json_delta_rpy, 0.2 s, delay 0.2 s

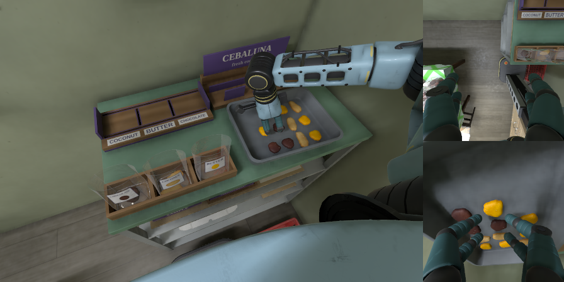R 419 -343 906, -11 -34 -93, 96 -29 0, 37, tips 19 -26 131, 19 27 131, -19 26 131, -19 -26 131. L 329 319 1221, 0 0 -100, 0 -100 0, 112, tips 19 66 131, 19 -66 131, -19 -66 131, -19 66 131. Base. Head -20 57. Camera 118 -24 1415, 51 -18 -84, -34 -94 0

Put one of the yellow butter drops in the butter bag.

{"right": {"position": {"x": -0.4, "y": -0.2, "z": -2.5}, "grip": 0.29}}
